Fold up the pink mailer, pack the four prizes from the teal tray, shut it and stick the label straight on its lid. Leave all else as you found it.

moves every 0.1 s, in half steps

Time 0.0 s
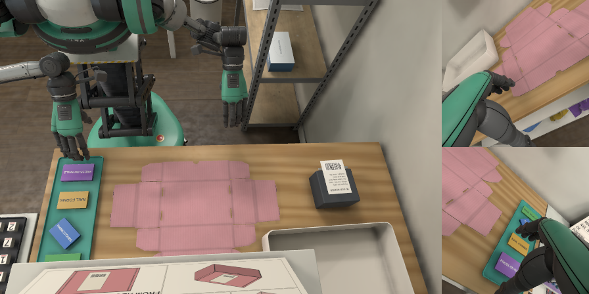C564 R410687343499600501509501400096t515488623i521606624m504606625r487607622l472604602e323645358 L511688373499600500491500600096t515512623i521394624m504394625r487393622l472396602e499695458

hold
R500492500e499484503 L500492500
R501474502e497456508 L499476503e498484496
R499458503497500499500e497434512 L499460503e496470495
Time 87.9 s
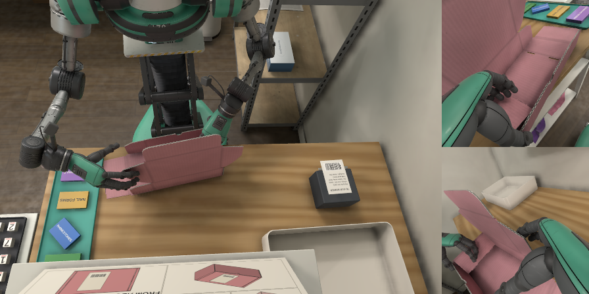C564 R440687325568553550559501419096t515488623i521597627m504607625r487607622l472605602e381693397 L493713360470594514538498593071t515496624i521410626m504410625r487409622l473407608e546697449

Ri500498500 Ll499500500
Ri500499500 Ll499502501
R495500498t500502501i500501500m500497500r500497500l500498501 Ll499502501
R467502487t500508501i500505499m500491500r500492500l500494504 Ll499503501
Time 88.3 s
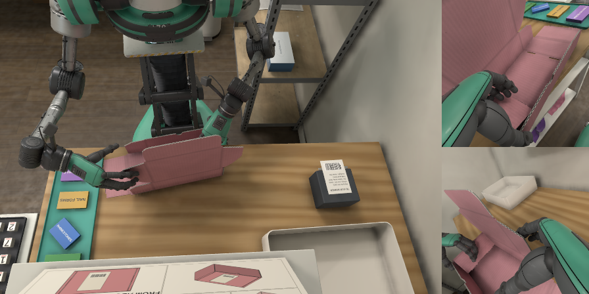C564 R439687325568553550559501419096t515489623i521598627m504605625r487605622l472604603e381693397 L493713360470594514538498593071t515496624i521410626m504410625r487410622l473408608e546697449

R439506479500498500500t500504501i500501500m500499500r500492500
R433512486492488506500t500518504i500491501m500497501r500494500l500495503
R444518503484478512500t501534503i500480502m500494501
R465522524479468517500t502541500i500477500m500488500r500498500
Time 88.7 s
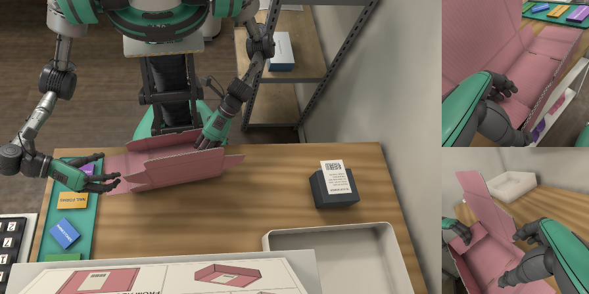C564 R426691324559561553568499426061t515515628i521585628m504598626r488597622l472597606e376689394 L492713360470594514538498593071t515496624i521410626m504410625r487410622l473409608e546697449

R485522538474462519500t502533497i500483499m500490500
R494524543472462520500t499472497i500515498m500502499 Ll499502500
R495526545472462520500t499471499i500517499m500502499e466486508
R500528542472460520500t499490498i500495498m500482499r500478500l501479503e466484508
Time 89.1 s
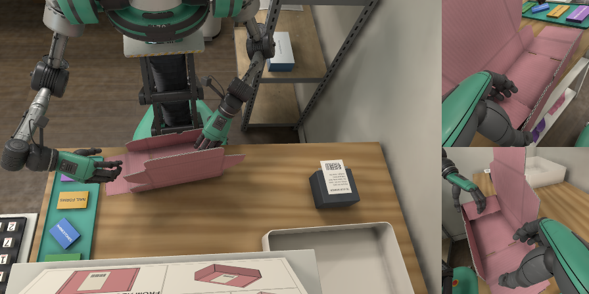C564 R423697333532579552586498450071t515507626i521591626m504594625r488596622l472597606e370687395 L493713360470594514538498593071t515496624i521410626m504410625r487410622l473409608e546697449

R512530539471460518500t500505498i500489499m500484500r500484500l501484503 Ll499504501
R537534531469462515500t500501499i500497499m500495500r500494499l501495501 Ll499501501
R560540522467464509500t500489499i500512500m500510500r500510499l500511499 Ll500506502
R578542515467464505500t500484500i500516500m500516500r500515500l500514497 Lr500500501l500504501
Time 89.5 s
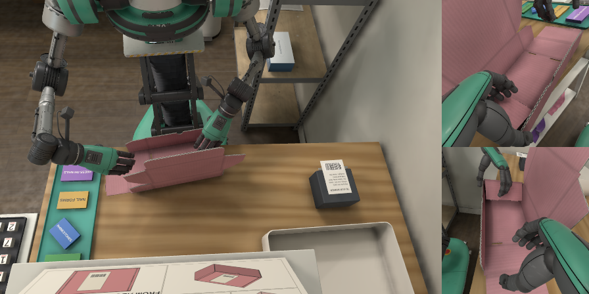C564 R432706339511592537597498477065t515508625i521587626m504587626r487588622l472591609e370687395 L493713360470594514538498592071t515496624i521410626m504410625r487410622l473410609e546697449

R589544510466464503500 Ll500507502
R595546508466464503500t500493500r500506500l500504498 Lr501500500l500507502
R594546510466464503500 Ll500508502
R592546511465464501500 Ll500508502
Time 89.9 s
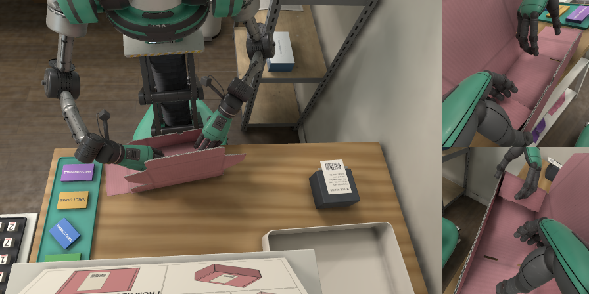C564 R451716340501599515600498506083t515498625i521595626m504596626r487596622l473594607e379690393 L493713360470594514538498592072t515497624i521410626m504410625r488410622l474414610e546697449

R587548509467466500500
R558546505478478500500 Lt500498500
R529544504489490501500
R510538502 Ll498503500
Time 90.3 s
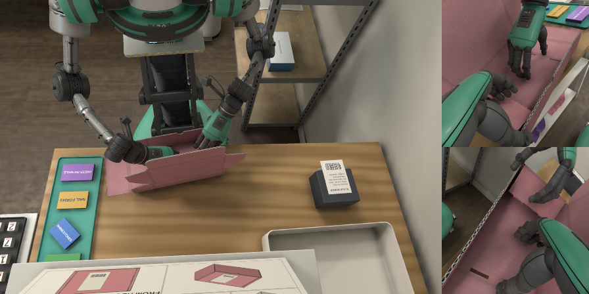C564 R462726340499600501598501521082t515498625i521595626m504595625r487596622l473594607e385692392 L493713360470594514538498592071t515497624i521410626m504410625r488410622l475416610e546697449

R503528501
R496524500 Lt499498500l498502500
Rm500503501
hold
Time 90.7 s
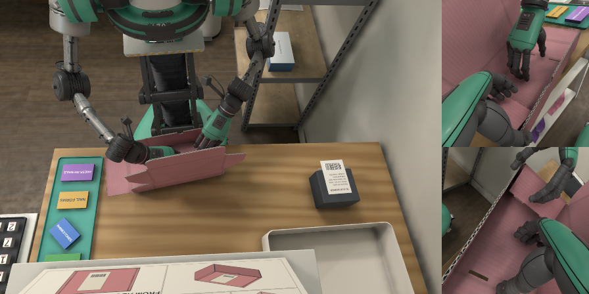C564 R463726340501600500598499521082t515497625i521595626m504593624r487596622l473594607e386692392 L492713361470594514538498592070t515496624i521410626m504410625r488410622l474416610e546697449

Rm499504502 Ll498503501
Rm499505502 L502502499500502500500t500501500i500497500m500497500r500497500l498501500
Ri500501500 L511504504499518494500t500503500l498500500
Rt500501499m499506501 L518504509497538488500r500497500
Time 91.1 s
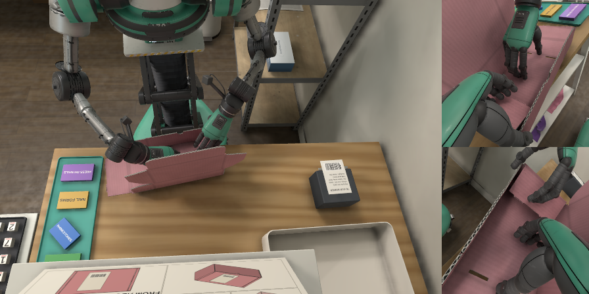C564 R463726340501600500598499521082t515497625i521596626m504594625r487596622l473594607e386692392 L494713362475595516547498588074t515497624i521408626m504408625r488408622l474414609e547696448

Rm499506502 L521506512495546485500l499501500
R496522500m499506502 L522506509493546486500t500502500i500499500m500499500e526484481
Rt499501500i500499500m499507502 L521510499493546486500
L520512486489548487500t500496500i500502500m500503500r500502500l499509502
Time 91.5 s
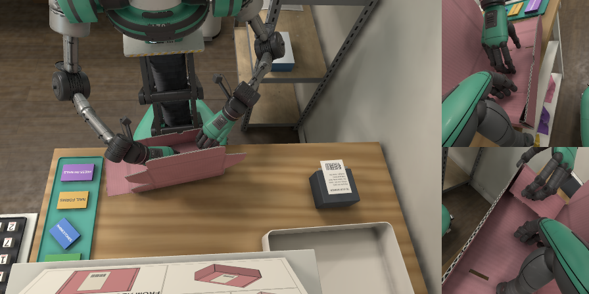C564 R463726340501600500598499521083t515498624i521596626m504594625r487596622l473594607e385692393 L499715363491598516574496567078t515500624i521407626m504407625r488406622l474415609e553692444

L518514478489544490500t500490500i500508500m500509500l499505501
Rm498507502 L516516472489540492500t500487500i500511500m500512500r499499500l498499500
Rt499501501m498508502 L510518471490538494500t500488500i500510499m500508500l497496499
L508516470491534495500t500501500i500498500m500500501r500499500
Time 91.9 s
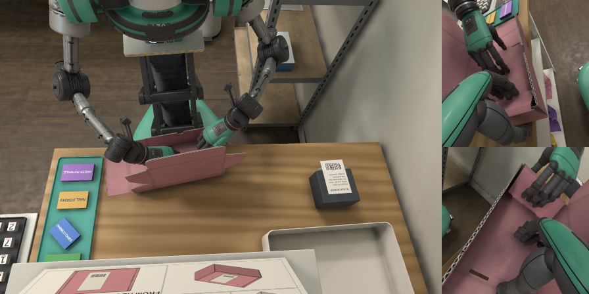C564 R463726340502600500598498521082t515498624i521595626m504594625r487596622l473594607e385692393 L501718358501600508591496542054t515486624i521419625m504416625r487406622l472415609e555690436

L506516471491532495500t500497500i500498500m500499500
R497522499m498509501 L506516471491530495500
Rt500501500m498510501 L506514480495520498500t500494500i500504500m500504500l500501500
L504510489497508504500t500495500i500504500m500505500
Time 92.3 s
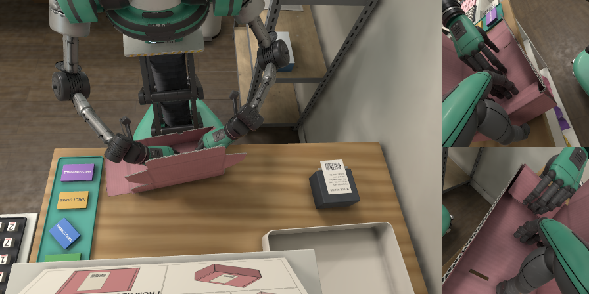C564 R463726340501600500598499521082t515498625i521595626m504594625r487596622l473594607e385692393 L502721353504600503597496525053t515484624i521416626m504416625r488406622l472415609e555689430

R497522499502500504500m498510501 L504510494498502505500t500496500i500505500
Rm498511501 L506508495497502504500t500496500i500505500m500504500l500501500
L506508495499502503500t500496499m500504499
L506508495499502503500t500496499i499505499m500504499
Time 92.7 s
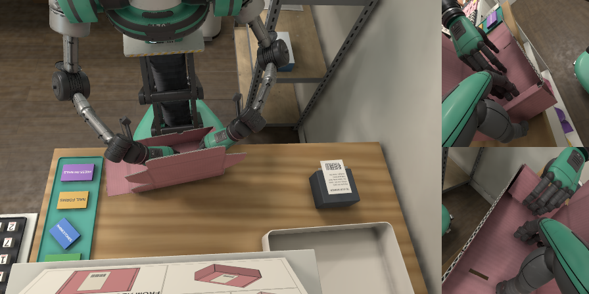C564 R463726340502600499598498521084t516498624i521595626m503599626r487596622l473594607e385692393 L503722353500600501597499523044t515479624i522420626m504420625r488406622l472416609e555689431

R498522501m499507500 L505506496t500496499i499505499m500504499l500501500
L505502497m500504500
Rt499505501i500499500m501502500 Lt500498500i500504500
Rt500512501i500495500m501497500 L505500497t500498500m500503500
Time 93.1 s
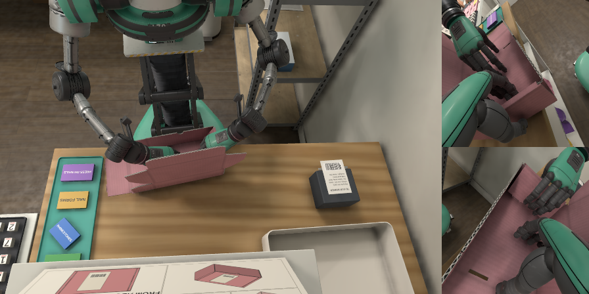C564 R463726340501600499598499521086t516497624i521595626m503602625r487596622l473594607e385692393 L504722353500600501597500522038t515476623i521423625m504423625r488406622l472417609e555689431

Rt500519501i500492501m501494501 Li500504500m500503500l500501500
Rt500521501i500491501m501493501 L504500500m500503500
Rt500518501i500492501 L504500500t500498500i500504500m500503500
Rt500512501i500495501 L504500498m500503500
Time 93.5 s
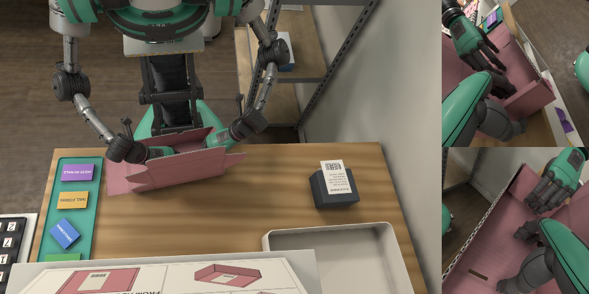C564 R463726340501600499598500521081t516501625i521593626m504601625r487596622l473594607e386692392 L504722353500600500597500523035t515474623i521424625m504424625r488406622l473418609e555689431

Rt500509501i500497501m500495501 L504500498t500498500i500504500m500503500l500501500
Rt500506500i500498500m500496500 L505498497t500498500m500504500
L506498499i500504500
Rt500507501 Lt500498499i500504499m500504499l500501500
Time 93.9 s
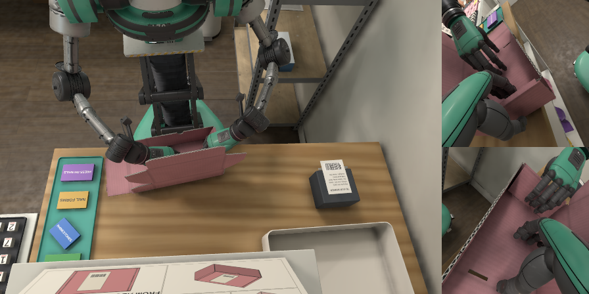C564 R463726340501600500598499521081t516500624i521593626m504600625r487596622l473594607e386692392 L505722353500600501597500523031t516472623i521426626m504426626r488406622l473419609e555689432

Rt500505501m500496501 L502498499t500497499i500505499m500504499
Rt500504501i500500501 L502496499t500496499i500506499m500504499r500501500
Rt499502500m500497501 L501494497t500496499m500504499l500501500
Rt499501500i500501500 L501494497t500495499i500505499
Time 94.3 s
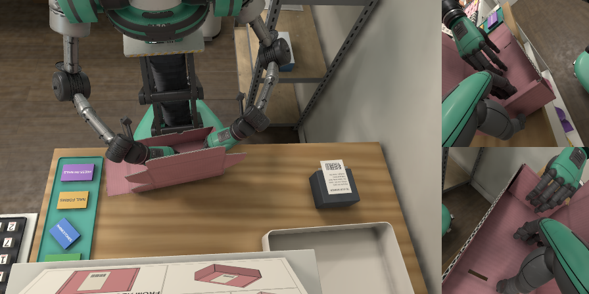C564 R463726340501600500598499521080t516500625i521593626m504599625r487596622l473595607e386692392 L505721353500600501597500523023t516468622i521430625m504429625r488407622l473420609e556689431

Rt499503500 L501494497t500495499i500505499m500504499r500501500l500501500
Rt500504500i500500499 L502496499t500495499i500506499l500501500
Rt500503501 L501496497t500494499i500506499m500504499r500502500
Rt500502501i500501500 L501494497t501493498i499507499m500504499l500501500
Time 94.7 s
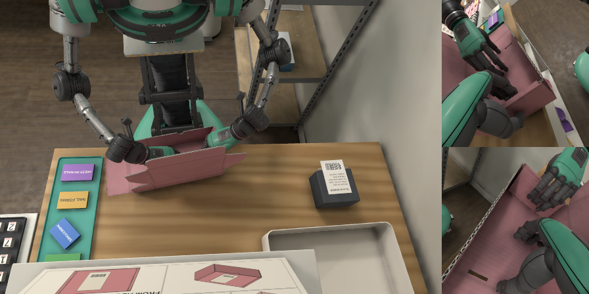C564 R463726340501600499598499521081t516500625i521593625m504599625r487596622l473595607e386692392 L505720353500600501597500523019t516466622i521431625m504431625r488408622l473421609e556688431

Rt500501500 Lt501492497i499508498m500505499r500502500l500501500
Ri500502500m500499501 Lt501490497i499508498m500505499r500502500
Rt499500500 Lt501489497i500509498m500505499r500502500l500502500
Lt501488496i500509498m500505499r500503500
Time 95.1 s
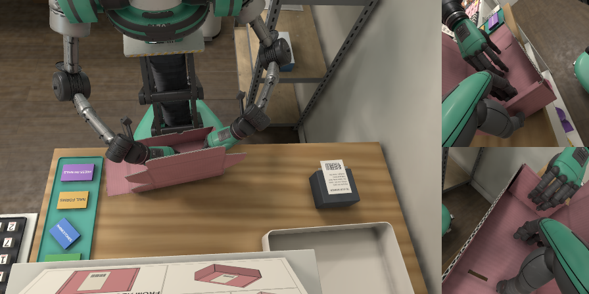C564 R463726340501600499598499521081t516500624i521593626m504599625r487596622l473595607e386692392 L505719353500600501597500523017t516465622i521432625m504432625r488410622l473422609e556688431

Lt501486495i500510497m500506498
Rt500499500 Lt501485494i500511497m500507498r500503500l500502500
Ri500501500 L501498497t501484494i500512497r500503500
L501496497t502483494m500507498r500503500
L501494497t502482493i499513497m500508498r500503500l500502500
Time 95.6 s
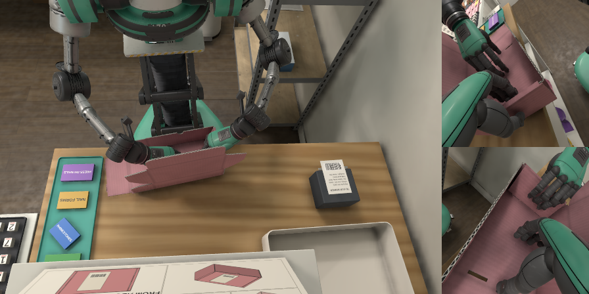C564 R463726340501600499598499521082t516499625i521595626m504598625r487596622l473595607e386692392 L505719353500600501597500523017t516464622i521433625m504432625r488414622l473424609e556688431

Lt502481492i499514496r500504500
L499494498t502480491i499515495m500509497r500504500
Lt502478491m500509497r500504500l500502500
Lt502477490i499515495m500509497r500504499
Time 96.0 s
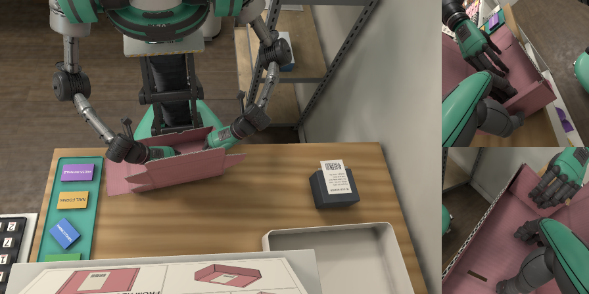C564 R463726340501600499598499521082t516499625i521595626m504598625r487596622l473595607e386692392 L505719353500600501597500523014t516463622i521435625m504434625r488419622l473426609e556688431

Lt503476490r500504499
Rt499500500 Lt503475489i500515496m500509497r500504500l499502500
Lt503474488i500515496r500504500
Lt503474487i500515495m501509497r500504500
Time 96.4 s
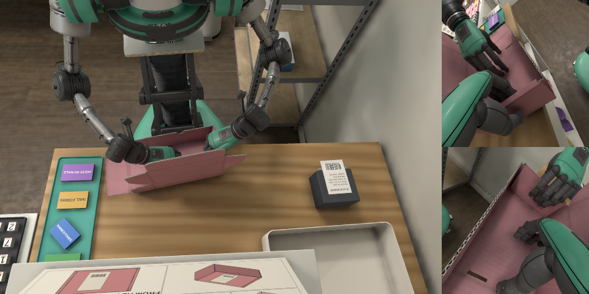C564 R463726340502600499598499521082t516499625i521595626m504598625r487596622l473595607e385692393 L506719353500600501597500523008t516461622i521439624m504438624r488424621l472429609e556688431

Lt503472486i499515495m501508497r500504500l500502500
Lt504472485i499515494m501508497r500504500
Lt504471484r500504500l500502500
Lt504470483i500516494m500508497r500504499l500502500
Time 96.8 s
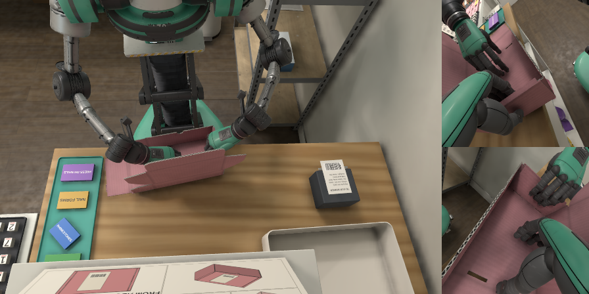C564 R463726340502600499598498521082t516499624i521594626m504598625r487596622l473595607e385692393 L506719353500600501597500523004t516459622i520441624m505440624r488429621l472430609e556688431

L495494498t504469483r500504499l500502500
Lt504468482i499517493m500509497r500504499l500502500
L495492498t505466480i498518492m500510496r500503500l500502500
Lt505465479i498519492l500502500
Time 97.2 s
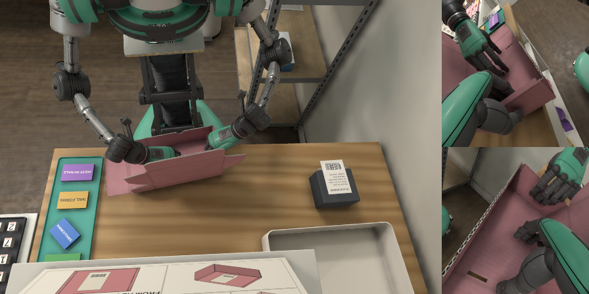C564 R463726340502600500598498521082t516499624i521594626m504598625r487596622l473595607e385692393 L506718353500600501597500523003t516459622i520441624m504440625r488434620l472433609e556688431

L496492495t505464478i500520491m500511495r500503500l500502500
hold
Li500521491r500503500l500502500
hold
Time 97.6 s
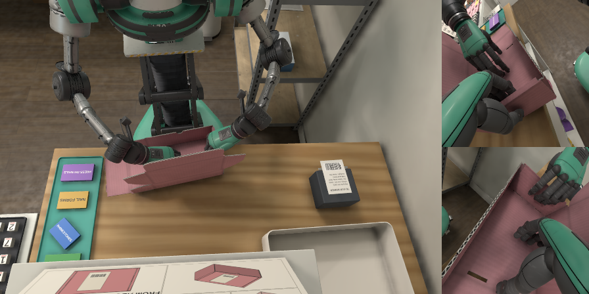C564 R463726340503600500598497521082t516498624i521594626m504598625r487596622l473595607e385692393 L506718353500600501597500523003t516459622i523441625m503441625r488437620l473435609e556688431

Lt505464477i496520491r500502500l500502500
Lr500503500l500502500
R496512502 L495500498
R502494504 L495510498
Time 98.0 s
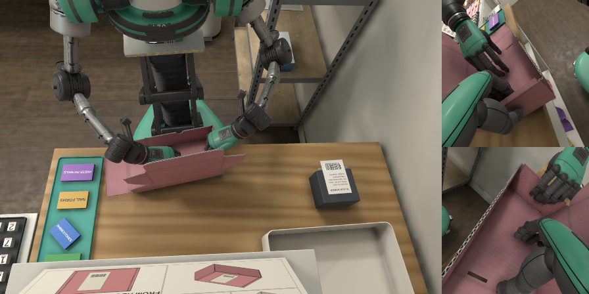C564 R463726340502600500598498521082t515499625i521595626m503597625r487596622l473595607e385692393 L506718353500600501597500522003t515459622i520441625m503440625r488439620l473437609e556688431

R508484512503504505500 L501514502501504502500r500503499l500502500
R516486523502508504500t500499500i500501500m501499500 L514510511500508500500
R519494535501512502500 L525504519499510498500
R521498539498514501500 L528504522501512497500t505466478i500523490m502512495l500502500
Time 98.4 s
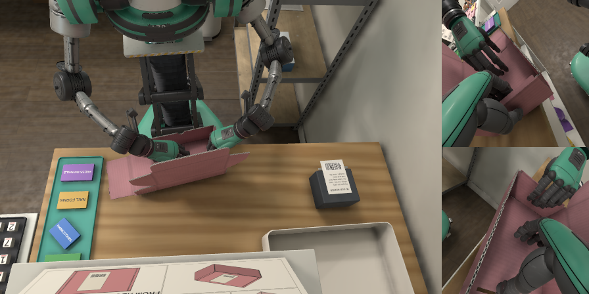C564 R466723346500600501599500514083t515498625i521596626m504597625r487596622l473595607e386693394 L508719355500600500599500516003t516457622i520439625m503440625r488441620l473439609e558687432

R521500539498514501500 L527504520502514499500
R520500537500512500500 L527504518502514499500
R516504528500510500500 L520504515501510497500t501465478i494522490r500502500l500502500
R506514513 L511504508501506497500
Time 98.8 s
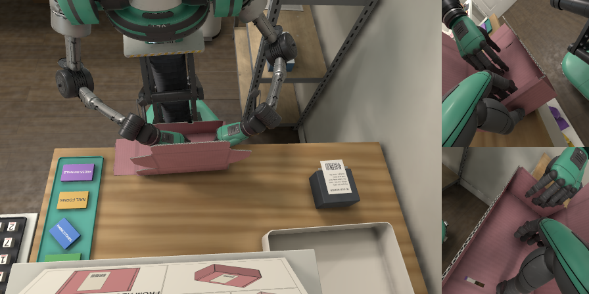C564 R470724353500600500600500506083t515498624i521596626m504597625r487596622l473595607e385696399 L513719358500600500600500508003t519459622i529442625m505441625r488440620l473441609e560685435

R501522502
R501524497 L501504502m500510496r500504499l501503499
R499522498
Rm499501501 Li490521490l502503499
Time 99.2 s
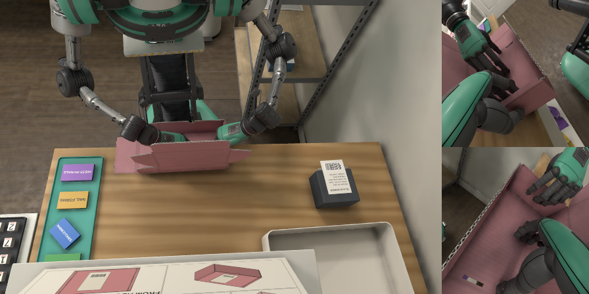C564 R471726353501600499600499506084t515497624i521596626m505595624r487596622l473595607e385696400 L513719358500600500600500508003t518459622i530442625m505441625r488441621l473441609e561685435

hold
Li491522489r501505499l502502499
Rt500502500
Ri501500500m498502502 Lt501480491i497512496m500506498r500503499l501501500
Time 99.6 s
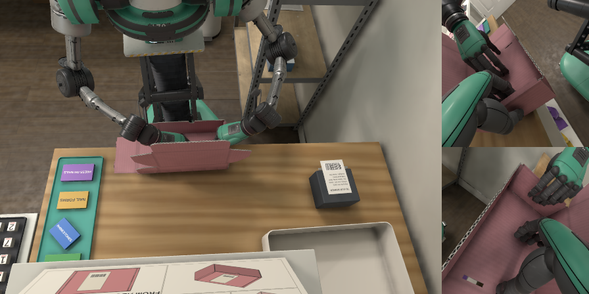C564 R471726353501600499600499506084t515496624i521596626m505595624r487596622l473595607e385696400 L514719359500600500600500507003t516459622i521441625m505441625r488440621l473441609e561685435

Rm498503502 Lt501500500i504501500m500501500r500500499l499500500
L498506496t501501500i505499500m500499500r500499500l500499500
Rt500503501 L499506498t501501500i502498500m500498500r500498500l500498500
Lt500501500i502498500m500497500r500497500l500497500
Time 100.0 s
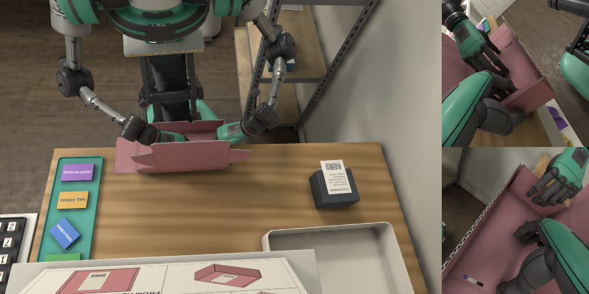C564 R471726353501600499600499506083t515497624i521596626m504595625r487596622l473596607e385696400 L513720358501600500600499507008t517462623i526439625m505439625r488439621l473439609e561685434

Rm498504502 Lt500502500i501498500m500497500r500497500l500496500
Lt499512501i500491500m500492500r500491500l500491500
Lt499518501i498487500m500488500r500488501l500489500
R496522497t500503500 Lt498514501i497491500m500492500r500491501l500489500
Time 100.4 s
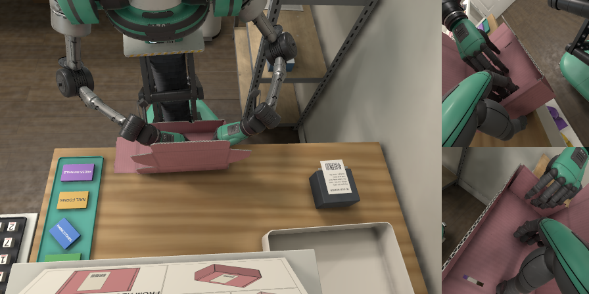C564 R471726353502600499600498506083t515497625i521596626m504595625r487596622l473596607e385696400 L513720359501600500600499508031t516475624i526428625m505429625r488428621l473429609e560685435

Rt500503500m498505501 Li496496500
Li496500500
Lm499500500
Rt500504501
Rm498505501
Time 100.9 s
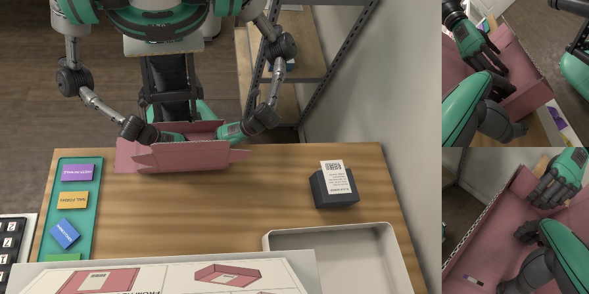C564 R471726353502600499600498506083t515497624i521596626m504595625r487596622l473596607e385696400 L513720359501600500600499508037t515479624i521427625m504427625r488426622l473424609e560685435

L501502497
L498504496
hold
Rm497506501
L501488497500498500500
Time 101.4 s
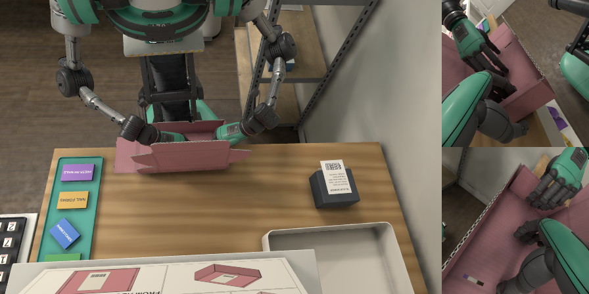C564 R471726353501600499600499506083t515498625i522596626m504595625r487596622l473596607e385696400 L513720358501600500600499508037t515479624i521427625m504427625r488426622l473424609e560685434

L500460500501496502500
L500440500501494502500e505494496
L500436500500492500500
L508448503500484504500
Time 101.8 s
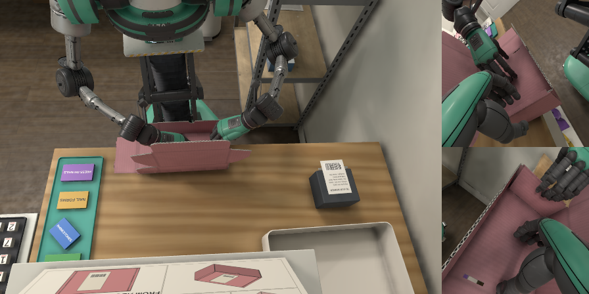C564 R471726353501600499600499507083t515498625i521596626m504595625r487596622l473596607e385696400 L513709359500600500599500512037t515479624i521427625m504427625r488426622l473424609e561684434

L521468507498472514500
L527492509495466518500
Rm497506501 L523510507495468518500
Rt500504500 L517520503497478512500
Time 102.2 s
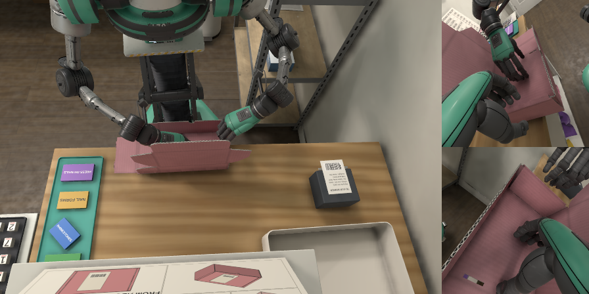C564 R471726353501600499600499507083t515498625i522596626m504595625r487596622l473596607e385696400 L516705361489599496594512533037t515479624i521427625m504427625r488426622l473424609e563684445

L509524500
Rm497507501 L501524497
L501522497
L504528498m500498501
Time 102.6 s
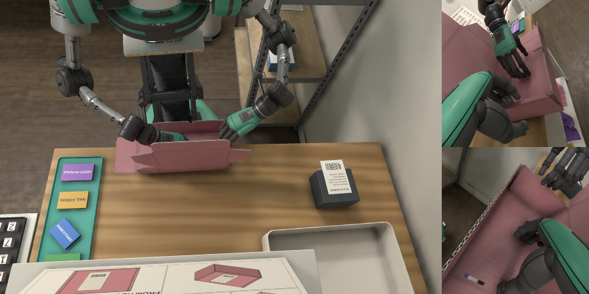C564 R470726353502600499600499507083t514498624i522596626m504596625r487596622l473596607e385696400 L517708361486599493592515537036t515479624i521427625m504428623r488426622l473424609e562685448

L505532497m500498502
Rt501502501 L505534497m500498503
Lm500499504
Rm498506501 Lm500498506
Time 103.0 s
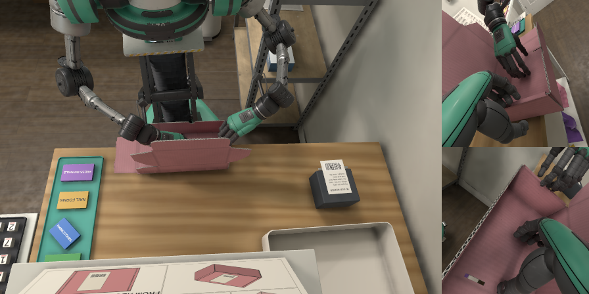C564 R470726353501600499600499507082t514499624i522596626m503596625r487596622l473596607e385696400 L517709361485599492592517536037t515479624i521427625m504428621r488426622l473424609e561686449

Rt502502500m499506500
Lm500498507
L505514497t500507500i500493500m500489506r500493500l500494500
Rm499505501 L508490498509498496500t500513500i500487500m500480506r500487500l500487500
